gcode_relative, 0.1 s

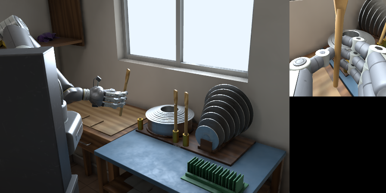R 593 -220 200, 28 -94 -20, -96 -26 -12, 9, tips 0 -17 175, 30 15 178, 0 15 178, -30 15 178. Base. Camera -867 -350 721, 94 1 -34, -1 -100 -4

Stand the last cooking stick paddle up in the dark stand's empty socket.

G91 G1 X-4.4 Y-6.4 Z1.7 A-3.5 B0.8 C1.7 S0.0
